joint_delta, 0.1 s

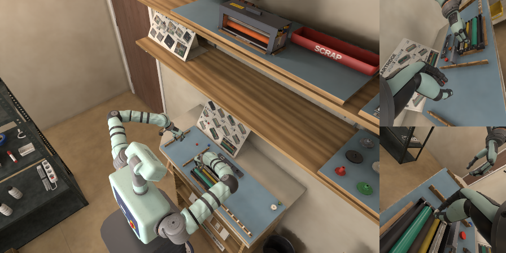R joints 105 27 -107 85 136 -30 -28, 460 92 81, 0 -1 -100, 0 100 -1, 0, tips 13 32 105, 14 49 107, 5 38 54. L joints 66 94 -67 115 115 -45 -2, 466 302 150, 0 -1 -100, -71 71 -1, 18, tips 13 -24 105, 18 -55 105, 3 -54 105. Torso joints 246. Base. Camera -92 -564 1418, 40 53 -74, 78 -63 -3

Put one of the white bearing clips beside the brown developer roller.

R492470506466498500502501t501510497i501489497m500500500 L500499500500498500501499t500501500m500500499 B500500500
